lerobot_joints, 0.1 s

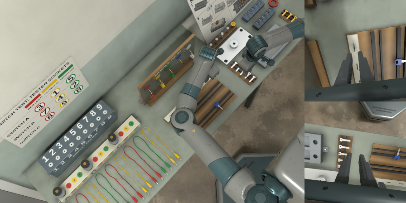R joints 68 52 -68 127 -99 101 72, 483 -255 146, 0 0 -100, 0 100 0, 20. L joints 76 -3 -88 67 76 -87 -20, 633 -123 57, 0 0 -100, -100 0 0, 16. Torso joints 748. Base. Camera 185 508 1813, 30 -19 -94, -71 -70 -8
{"right_j1.pos": 68.0, "right_j2.pos": 51.7, "right_j3.pos": -68.3, "right_j4.pos": 126.7, "right_j5.pos": -98.7, "right_j6.pos": 101.2, "right_j7.pos": 71.7, "right_grip.pos": 16, "left_j1.pos": 76.5, "left_j2.pos": -3.0, "left_j3.pos": -88.4, "left_j4.pos": 67.2, "left_j5.pos": 76.3, "left_j6.pos": -86.8, "left_j7.pos": -19.6, "left_grip.pos": 12, "t1.pos": 747.9, "forward.pos": 0.0, "left.pos": 0.0, "turn_left.pos": 0.0}

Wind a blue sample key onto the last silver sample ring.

{"right_j1.pos": 68.0, "right_j2.pos": 51.8, "right_j3.pos": -68.3, "right_j4.pos": 126.8, "right_j5.pos": -98.7, "right_j6.pos": 101.1, "right_j7.pos": 71.7, "right_grip.pos": 16, "left_j1.pos": 74.6, "left_j2.pos": -3.6, "left_j3.pos": -89.2, "left_j4.pos": 65.4, "left_j5.pos": 75.0, "left_j6.pos": -85.2, "left_j7.pos": -20.5, "left_grip.pos": 12, "t1.pos": 747.9, "forward.pos": 0.0, "left.pos": 0.0, "turn_left.pos": 0.0}
